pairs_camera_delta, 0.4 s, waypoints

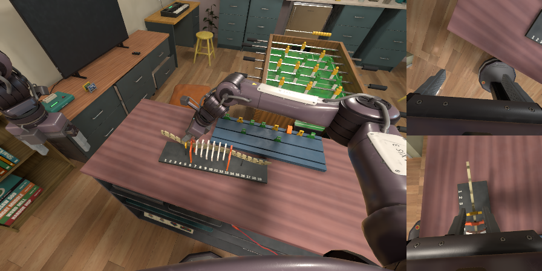R -65 -2 675, -51 44 74, 25 -74 62, 32. L -411 38 503, 0 64 77, 99 -9 7, 110. Base. Head -7 50. Camera 676, 0 -64 -77

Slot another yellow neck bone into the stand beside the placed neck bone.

R: position x=+72 y=-45 z=+23 rotation rx=-0.2 ry=+17.3 rz=+20.5 | L: position x=+0 y=+0 z=+0 | base forward=+0 left=+0 turn_left=+0.0
